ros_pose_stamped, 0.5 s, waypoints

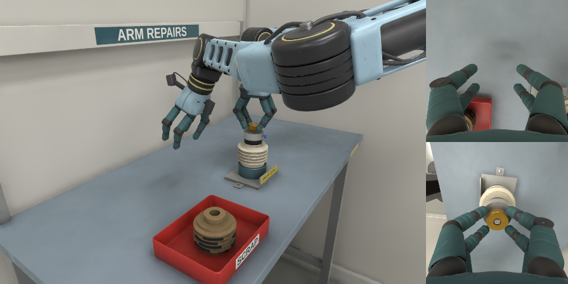R 505 88 165, 0 0 -100, 99 11 0, 27, tips 19 -21 131, 19 21 130, -19 22 131, -19 -21 131. L 604 283 171, 41 4 -91, 3 -100 -3, 60, tips 19 38 131, 19 -39 131, -19 -39 131, -19 38 131. Base. Camera 129 825 438, 53 -76 -37, -82 -57 -1
right_pose: {position: {x: 0.5046, y: 0.0877, z: 0.1653}, orientation: {x: -0.666, y: -0.746, z: 0.002, w: 0.001}}
right_gripper: {position: 0.0267}
right_thumb: {thumb_x: 0.0188, thumb_y: -0.0214, thumb_z: 0.1307}
right_index: {index_x: 0.0186, index_y: 0.0215, index_z: 0.1305}
right_middle: {middle_x: -0.0186, middle_y: 0.0217, middle_z: 0.1310}
right_ring: {ring_x: -0.0186, ring_y: -0.0214, ring_z: 0.1310}
left_pose: {position: {x: 0.6043, y: 0.2831, z: 0.1709}, orientation: {x: -0.978, y: -0.012, z: -0.208, w: 0.016}}
left_gripper: {position: 0.0604}
left_thumb: {thumb_x: 0.0186, thumb_y: 0.0381, thumb_z: 0.1310}
left_index: {index_x: 0.0186, index_y: -0.0385, index_z: 0.1311}
left_middle: {middle_x: -0.0186, middle_y: -0.0386, middle_z: 0.1312}
left_ring: {ring_x: -0.0186, ring_y: 0.0380, ring_z: 0.1311}
base: {forward: 0.0000, left: 0.0000, turn_left: 0.000}

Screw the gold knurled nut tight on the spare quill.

right_pose: {position: {x: 0.5046, y: 0.0875, z: 0.1655}, orientation: {x: -0.062, y: -0.998, z: -0.001, w: 0.003}}
right_gripper: {position: 0.0268}
right_index: {index_x: 0.0186, index_y: 0.0216, index_z: 0.1304}
right_middle: {middle_x: -0.0186, middle_y: 0.0218, middle_z: 0.1309}
right_ring: {ring_x: -0.0186, ring_y: -0.0206, ring_z: 0.1309}
left_pose: {position: {x: 0.6042, y: 0.2832, z: 0.1708}, orientation: {x: -0.978, y: -0.012, z: -0.208, w: 0.015}}
left_gripper: {position: 0.0605}
left_thumb: {thumb_x: 0.0186, thumb_y: 0.0379, thumb_z: 0.1310}
left_index: {index_x: 0.0186, index_y: -0.0389, index_z: 0.1312}
left_middle: {middle_x: -0.0186, middle_y: -0.0383, middle_z: 0.1312}
left_ring: {ring_x: -0.0186, ring_y: 0.0379, ring_z: 0.1312}
base: {forward: 0.0001, left: 0.0001, turn_left: 0.000}
